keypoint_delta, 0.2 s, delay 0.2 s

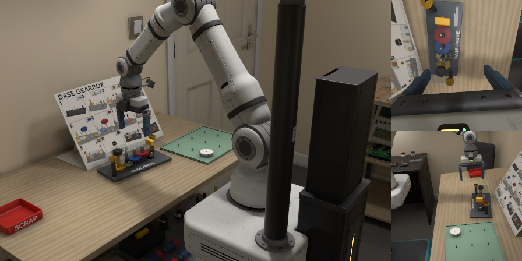R -216 579 1451, 1 100 0, 79 -1 -61, 110. Base. Camera 1511, 0 37 93, 100 0 0

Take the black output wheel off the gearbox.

R469509507512498515486500486 B500500500
